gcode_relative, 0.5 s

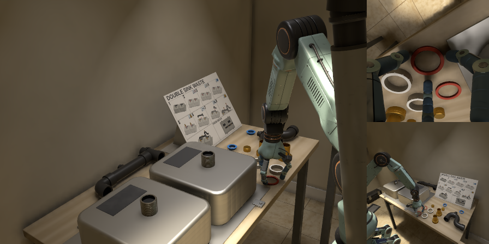R 351 -281 18, 0 0 -100, 81 59 0, 66, tips 0 -41 146, 35 20 146, -35 20 146. Base. Camera -203 742 725, 64 -66 -39, -73 -68 -5

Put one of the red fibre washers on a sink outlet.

G91 G1 X-0.5 Y0.6 Z-5.3 A0.0 B0.0 C0.0 S55.7
M100 (thumb) 0.0 2.9 -0.4
M100 (index) -1.4 -0.1 0.7
M100 (middle) 0.1 0.5 1.0
